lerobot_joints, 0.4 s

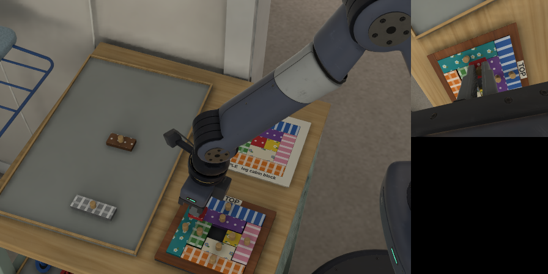R joints 1 44 92 -6 37 30, 532 -18 72, 12 -6 -99, -44 -90 0, 10. Torso joints 538. Base. Camera 542 641 1060, -2 -64 -77, -100 2 1
{"j1.pos": 0.7, "j2.pos": 44.0, "j3.pos": 92.0, "j4.pos": -5.6, "j5.pos": 36.9, "j6.pos": 29.6, "grip.pos": 9, "t1.pos": 538.1, "forward.pos": 0.0, "left.pos": 0.0, "turn_left.pos": 0.0}

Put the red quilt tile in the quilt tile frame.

{"j1.pos": -2.5, "j2.pos": 42.1, "j3.pos": 99.4, "j4.pos": -6.5, "j5.pos": 32.2, "j6.pos": 34.8, "grip.pos": 0, "t1.pos": 538.1, "forward.pos": 0.0, "left.pos": -0.1, "turn_left.pos": 0.0}
